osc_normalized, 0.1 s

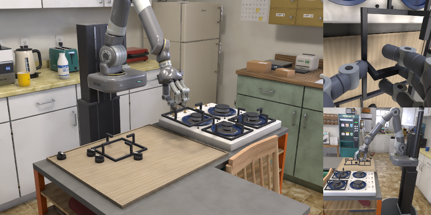R 548 -9 173, 41 -1 -91, 91 -2 41, 41, tips 0 -26 175, 30 15 175, 0 38 180, -30 14 175. Base. Camera 1625 -1164 645, -68 67 -30, 70 71 0

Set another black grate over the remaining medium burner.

[-0.060, 0.113, 0.005, 0.000, 0.000, 0.000, 0.66, 0.000, 0.000, 0.000, 0.000, 0.000, 0.000, 0.000, 0.000, 0.000, 0.000, 0.000, 0.000, 0.000, 0.000, 0.000]
